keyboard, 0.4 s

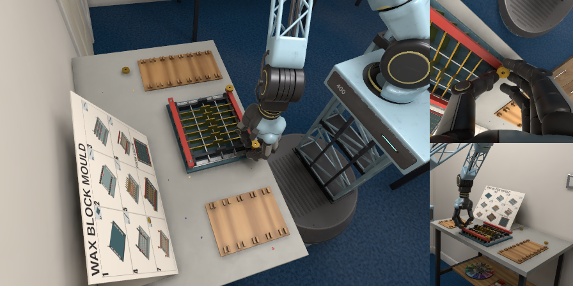R 202 744 441, 0 100 0, 83 0 -56, 15, tips 0 -16 175, 30 10 176, 0 22 177, -30 8 175. Camera 1610, 10 86 51, 99 -11 0

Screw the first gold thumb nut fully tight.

> a2 w1 e14 x15 thumb 0 -1 1 index 0 2 1 ring 0 2 1
